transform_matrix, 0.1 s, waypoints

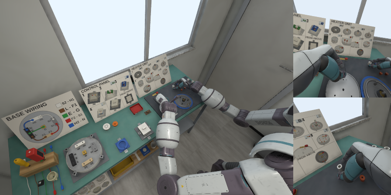R 837 -135 37, 51 48 -72, 69 -72 0, 21, tips 21 29 153, 23 87 155, 8 54 93. L 710 122 129, 16 -62 -76, -97 -25 0, 2, tips 21 -42 153, 24 -74 155, 9 -54 92. Base. Camera 242 690 1034, 49 -39 -78, -58 -81 3
right matrix: 0.517 0.691 0.506 0.837 0.496 -0.723 0.480 -0.135 0.698 0.003 -0.717 0.037; gripper: 0.021; thumb: 0.021 0.029 0.153; index: 0.023 0.087 0.155; middle: 0.008 0.054 0.093
left matrix: 0.187 -0.969 0.159 0.710 -0.742 -0.245 -0.624 0.122 0.644 -0.001 -0.765 0.129; gripper: 0.002; thumb: 0.021 -0.042 0.153; index: 0.024 -0.074 0.155; middle: 0.009 -0.054 0.092
base: 0.000 0.000 0.000

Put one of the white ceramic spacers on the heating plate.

right matrix: 0.519 0.688 0.508 0.842 0.498 -0.726 0.474 -0.130 0.695 0.007 -0.719 0.031; thumb: 0.021 0.030 0.153; index: 0.022 0.086 0.155
left matrix: 0.189 -0.969 0.162 0.711 -0.740 -0.249 -0.624 0.121 0.645 -0.002 -0.764 0.129; index: 0.024 -0.073 0.154; middle: 0.009 -0.054 0.093
base: 0.000 0.000 -0.001
